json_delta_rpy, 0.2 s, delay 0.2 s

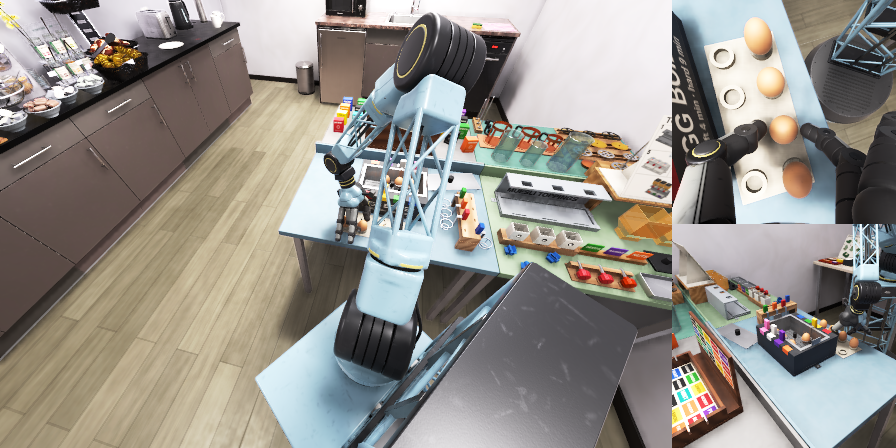R 421 -346 814, -43 -9 -90, -25 97 3, 45, tips 0 -36 176, 30 123 158, 0 33 178, -30 124 157. Camera -2 153 1582, 48 -41 -77, -65 -76 0

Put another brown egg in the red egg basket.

{"arm": {"grip": 0.18, "thumb": {"thumb_x": 0.0, "thumb_y": 4.6, "thumb_z": 0.0}, "middle": {"middle_x": 0.0, "middle_y": -4.1, "middle_z": 0.0}}}
